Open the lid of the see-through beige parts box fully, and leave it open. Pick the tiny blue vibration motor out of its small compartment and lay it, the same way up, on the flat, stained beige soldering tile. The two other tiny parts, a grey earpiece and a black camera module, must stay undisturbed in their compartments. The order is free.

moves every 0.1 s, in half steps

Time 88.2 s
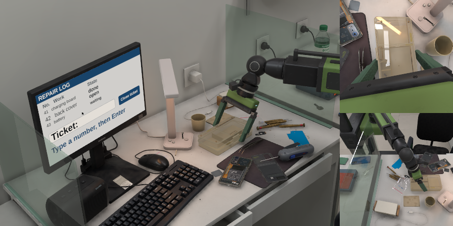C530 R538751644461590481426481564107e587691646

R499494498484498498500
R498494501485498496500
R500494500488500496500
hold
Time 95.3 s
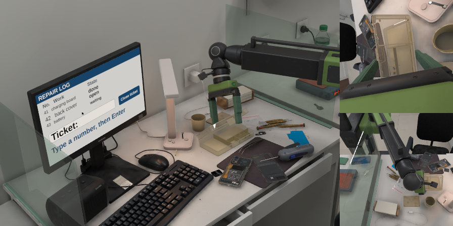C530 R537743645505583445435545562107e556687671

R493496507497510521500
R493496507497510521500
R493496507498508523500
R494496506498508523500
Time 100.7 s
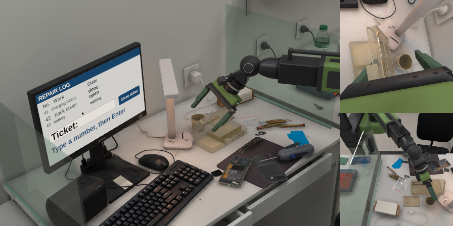C530 R516740653438578506441449562107e581687641

hold
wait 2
R498494501
R500482500e500482500
R500462500e500466500
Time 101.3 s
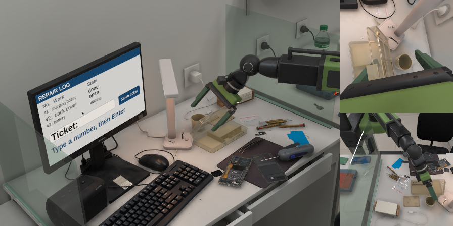C530 R516739653438578506441449562107e581687641

R500446500e502450499
R500440500e500440500
R500444500e498444501
R500462500e498460501
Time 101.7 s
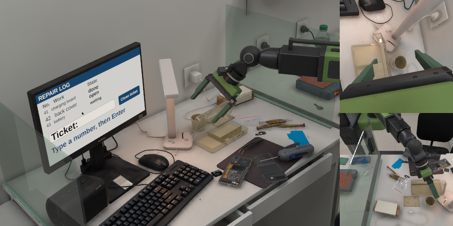C530 R516730653438578506441449562107e581678641

hold
hold
hold
hold
R517512508502506492486
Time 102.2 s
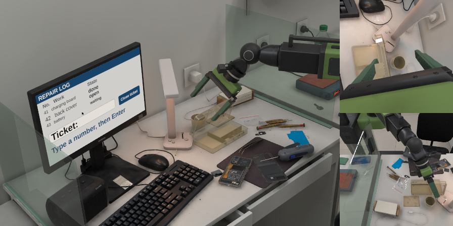C530 R516728653438578506441449562107e581676641

R533524516502510482473
R536534517504514473500
R527538511503516469478
R518536505504516466500
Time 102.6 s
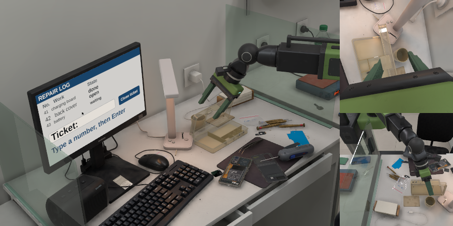C530 R521733655450586511439456566068e579676640

R513534501501514466488
R514532500501514466500
R517530500499512467494
R514528500499512467500
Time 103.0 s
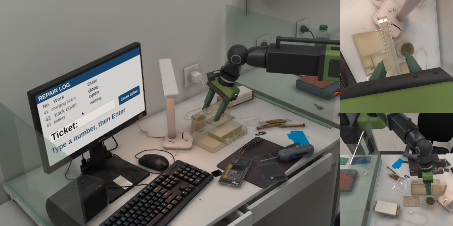C530 R523738655467593514437467570050e570676639

R513524501495510467493
R511522502494508466500
R509518503491508465497
R508514502487506470500
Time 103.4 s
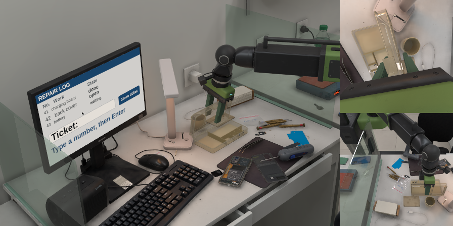C530 R525742656485598512436481574040e560676640

R507510500484506472496
R507508500482504476500
R506504498481502479492
R503502498487502485500
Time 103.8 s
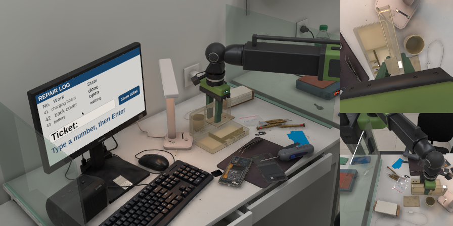C530 R526743656497600503436496577030e552676646

R503500498492500491500
R507500496
R509500492499496498500
R514500488500494500500
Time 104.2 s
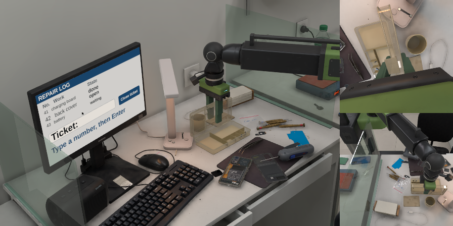C530 R527743655500600500435500576030e550676647

R516500484500492500500
R519500482500490500500
R520500479500490500500
R520500479500490500500
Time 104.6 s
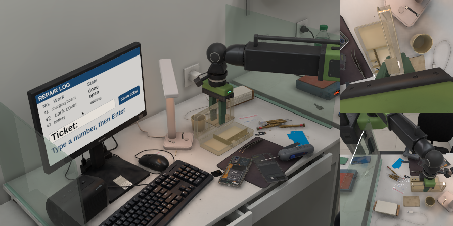C530 R530743652500600500432500573030e553676645

R518500480500490500500
R514500486
R511500488500494500506
hold
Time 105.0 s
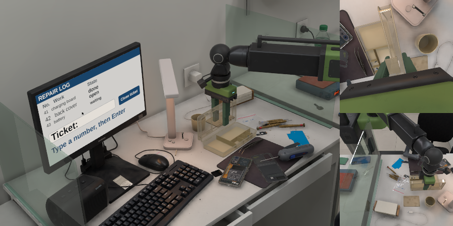C530 R532743650500600500429500570036e556676643

R501500497
R493500504
R486500512
R481500518
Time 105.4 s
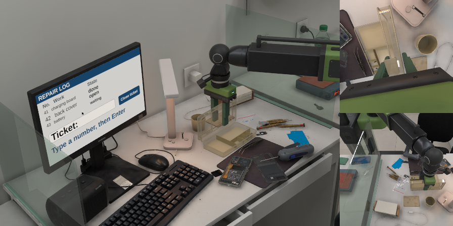C530 R531743651500600500428500570036e555676643

R477500523
R473500525
R470500527
R471500529
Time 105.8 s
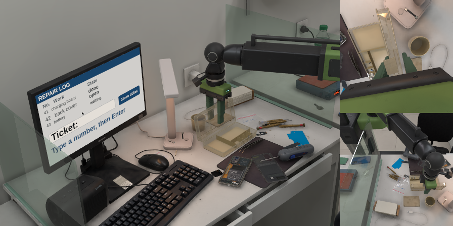C530 R527743655500600500428500570036e551676646

R471500529
R475500527
R475500524
R477500520
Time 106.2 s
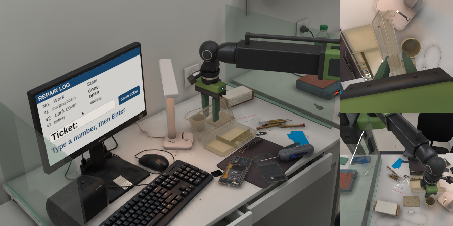C530 R523743659500600500428500570036e547676650

R481500518
R483500514
R486500512
R488500511
